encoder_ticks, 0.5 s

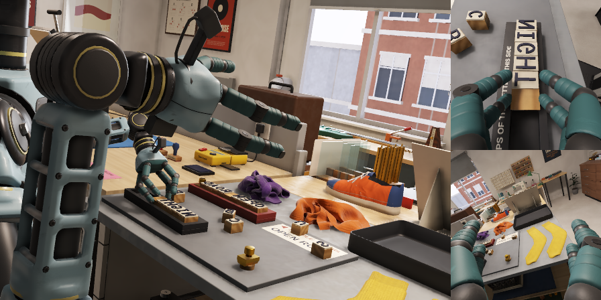R joints 21 35 48 143 -92 92 -65, 383 -293 398, 85 51 -12, 44 -82 -37, 112, tips 19 -66 131, 19 66 131, -19 66 131, -19 -66 131. L joints -27 50 44 100 102 -93 16, 366 431 65, 33 -65 -68, -89 -45 0, 33, tips 19 25 131, 19 -25 131, -19 -26 131, -19 25 131. Torso joints 684. Base. Camera 232 -885 458, 21 96 -19, 97 -19 13
2285,2443,2597,3675,1001,3093,1308,112,19,-66,131,19,66,131,-19,66,131,-19,-66,131,1737,2617,2544,3189,3214,993,2228,33,19,25,131,19,-25,131,-19,-26,131,-19,25,131,684,0,0,2048

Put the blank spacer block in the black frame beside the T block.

2286,2444,2597,3675,1001,3093,1308,112,19,-66,131,19,66,131,-19,66,131,-19,-66,131,1739,2618,2541,3187,3214,992,2229,52,19,35,131,19,-34,131,-19,-21,129,-19,24,129,684,0,0,2048
